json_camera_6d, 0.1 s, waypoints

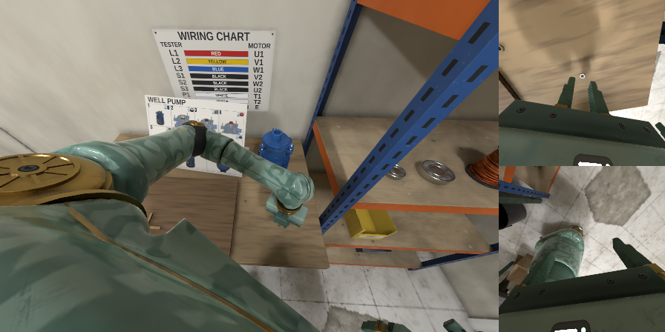R 351 454 409, 1 65 76, 73 52 -44, 110. L 107 188 562, -1 65 76, 87 38 -32, 26. Base. Head 36 50. Camera 593, 0 -64 -77
{"right": {"position": [0.351, 0.454, 0.409], "rotation": [0.681, -0.561, 0.471, 0.733, 0.516, -0.444], "gripper": 0.110}, "left": {"position": [0.107, 0.188, 0.562], "rotation": [0.498, -0.659, 0.563, 0.867, 0.384, -0.318], "gripper": 0.026}, "base": [0.000, 0.000, 0.000], "head": [0.630, 0.873]}

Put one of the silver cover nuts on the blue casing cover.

{"right": {"position": [0.351, 0.454, 0.409], "rotation": [0.674, -0.564, 0.476, 0.738, 0.509, -0.442], "gripper": 0.110}, "left": {"position": [0.107, 0.189, 0.564], "rotation": [0.495, -0.662, 0.563, 0.869, 0.378, -0.321], "gripper": 0.021}, "base": [0.000, 0.000, 0.000], "head": [0.636, 0.872]}
